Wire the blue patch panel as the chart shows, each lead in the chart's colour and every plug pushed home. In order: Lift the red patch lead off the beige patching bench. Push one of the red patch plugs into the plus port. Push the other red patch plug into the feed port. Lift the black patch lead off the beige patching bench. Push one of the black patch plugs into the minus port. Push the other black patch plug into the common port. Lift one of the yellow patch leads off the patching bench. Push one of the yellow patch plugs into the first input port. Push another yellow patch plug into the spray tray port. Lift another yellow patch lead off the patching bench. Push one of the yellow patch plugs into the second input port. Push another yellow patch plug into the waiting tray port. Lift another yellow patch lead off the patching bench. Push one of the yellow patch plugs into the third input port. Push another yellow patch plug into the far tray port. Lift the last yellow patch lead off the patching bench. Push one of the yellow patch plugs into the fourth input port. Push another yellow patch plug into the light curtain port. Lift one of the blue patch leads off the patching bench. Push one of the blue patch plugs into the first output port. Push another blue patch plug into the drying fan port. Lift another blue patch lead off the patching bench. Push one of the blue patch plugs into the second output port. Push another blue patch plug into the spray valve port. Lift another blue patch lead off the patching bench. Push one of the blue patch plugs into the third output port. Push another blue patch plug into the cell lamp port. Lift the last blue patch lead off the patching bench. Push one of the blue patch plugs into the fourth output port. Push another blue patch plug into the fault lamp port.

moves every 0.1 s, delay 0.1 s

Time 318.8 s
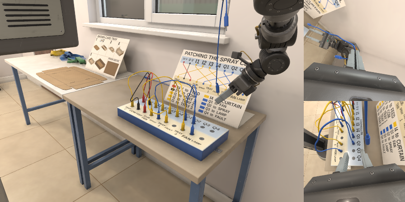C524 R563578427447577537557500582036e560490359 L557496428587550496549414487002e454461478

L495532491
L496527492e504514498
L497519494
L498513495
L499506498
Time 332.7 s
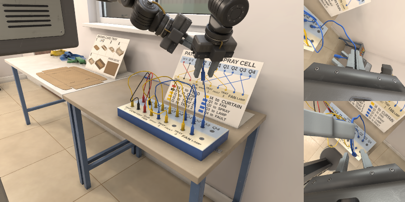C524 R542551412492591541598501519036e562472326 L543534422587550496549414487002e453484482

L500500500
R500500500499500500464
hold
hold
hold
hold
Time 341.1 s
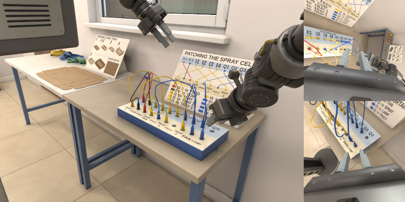C524 R551579393479577561594499533031e554487299 L515533454567573486550443435030e425467508

R493445481500503501500 L467511547508502498500e454504525
R492445483500503501504 L467511547508501497500
R492450484500503501500 L467511547508501497500
R493457487500502500504 L467510547508502498500
R495469490 L467511547508502498500
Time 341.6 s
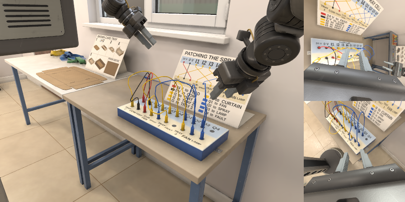C524 R548555385482577562596499529035e547479285 L500538475569572494546449427030e406470518

R497480494500501501500 L467512547508501497504e446510511
R499490498 L468511547508501497500
L468511546508502498500
L467511546508502498497
L467510547508501497500
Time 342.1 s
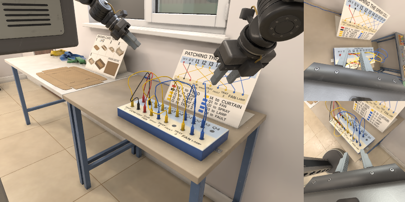C524 R547546381483576562596500527036e543478280 L483544499572569501541459419034e379475523

L467510546508501497500
L467510546508501497500e458508494
L468511546508502497500e463506493
R500500500 L468511545508502497500e466506492
L471509541507501498500e471504493
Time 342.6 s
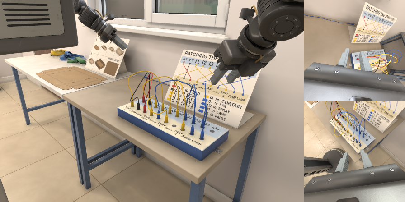C524 R546545382482576562596500527036e543477280 L465550525576564509536470412031e353481521

L475507535506500498500e479504494
L482506526505500498500
L489503516
L494502508
L499500503501500500500
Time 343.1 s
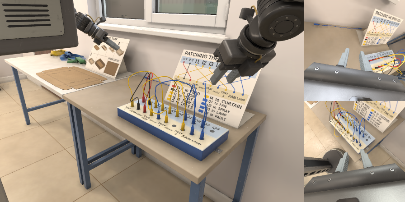C524 R546545382483576562596500527036e543478280 L455553538578561514535476409031e346482519

hold
hold
hold
B503500500
B512500500
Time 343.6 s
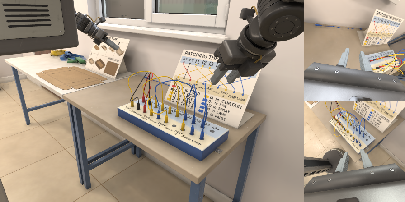C524 R546546382482576562596500527036e543478280 L455553539578561514535477409031e345482519

B524500500
L502502502 B537500500
B548500501
B558500501
B564500501
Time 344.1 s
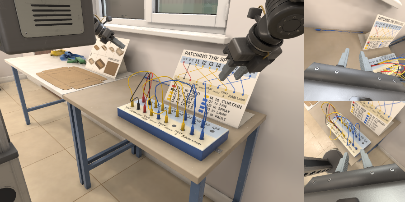C524 R558545394483576562596500527036e558478294 L466553551578561515535477409031e359482533

B567500501
B566500501
B564500501
B559500500
B551500500
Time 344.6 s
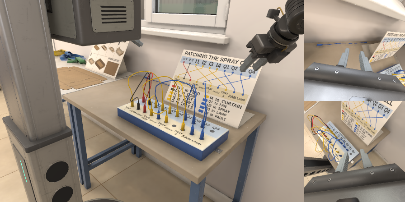C524 R580546416482576562596500527036e577478314 L488553573578561515535477409031e378482552

B539500500
B527500501
B514500501
hold
hold
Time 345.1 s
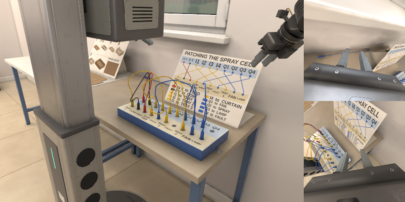C524 R593546430482577562596501528036e590478328 L500554587578561515535477409031e390482565

hold
hold
hold
L501506501501502500500
L500512500503503501500
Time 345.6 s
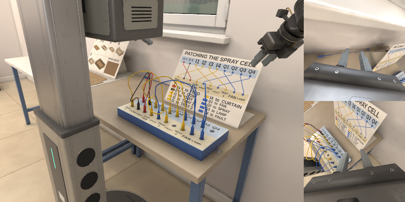C524 R592546429482576562596500527036e589478327 L500553586578561515535477409031e390482565

L500522499505506502500
L501531499507509502500
L501541501509511503500
L498547503510511503500
L492549504509511503500
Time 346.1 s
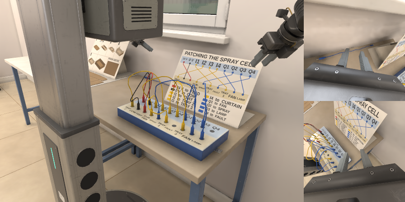C524 R592545429482576562596500527036e589478327 L500565586577562511525487404031e395488566

L485547506507509503500e511520499
L478543508505506502500e506518498
L474538510504504501500e500517496
L474531509e498516496
L477523508
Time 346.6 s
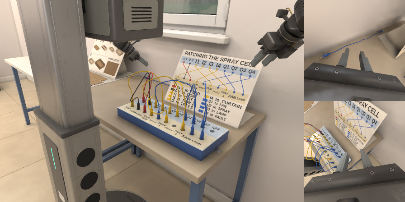C524 R592546429482576562596500527036e589478327 L492589590576564508511499401031e400498565

L483515506
L490508504
hold
L500501500
hold
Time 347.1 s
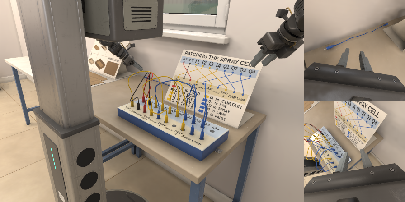C524 R592545429482576562596500527036e589478327 L485596592576564508510500401031e398502564

hold
hold
L504502501
L509506503500501500503
L518512507
L525517510500500500497
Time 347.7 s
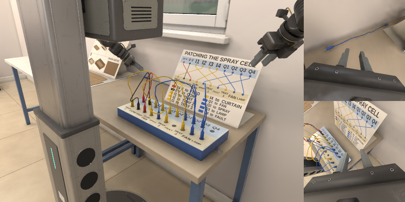C524 R592545429482576562596500527036e589478327 L487597593576564507510500400031e400503564

L531521512500500500500
L535523514500500500492
L536525513
L534525512
L528523511501500500500
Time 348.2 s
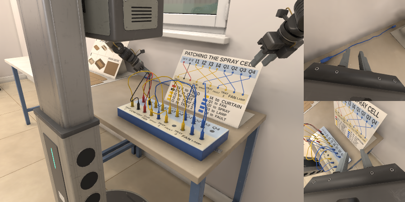C524 R592545429482576562596500527036e589478327 L502608599576564506509499400026e419515562

L521520509
L513517506
L508513503
L504509502
L502505501500500500500
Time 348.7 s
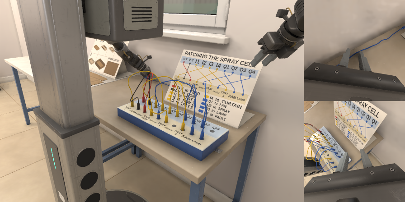C524 R592546429482576562596500527036e589478327 L512618603576564506509500400026e439531551

L500503500
hold
hold
L500503500500500501474
hold
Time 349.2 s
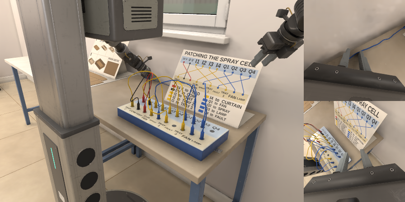C524 R592545429482576562596500527036e589478327 L513618603577564507509500400026e440532550

hold
hold
hold
hold
hold
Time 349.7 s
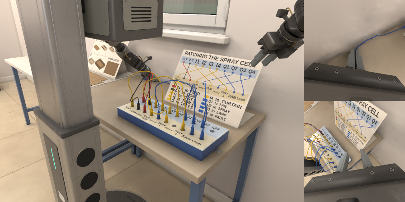C524 R592545429482576562596500527036e589478327 L512618603576564506508500400002e440532550

hold
L501499501
L501494500
L499484498
L494474495
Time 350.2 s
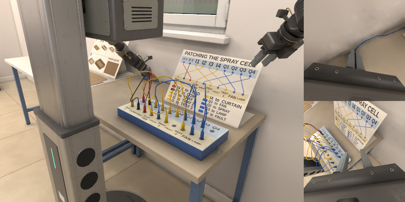C524 R592546429482576562596500527036e589478327 L513617603576565507509500400002e438530552

L488463490
L485457485499500500500
L483453483498499499500
L482452482497498499500
L482451482496497499500e461459510
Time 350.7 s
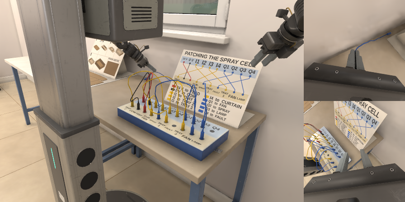C524 R592545429482576562596500527036e589478327 L506597597576564508511499401002e419509565

L484450483494495498500
L488448487493493498500
L491447490492492498500
L494445494491491497500
L497444497491490497500
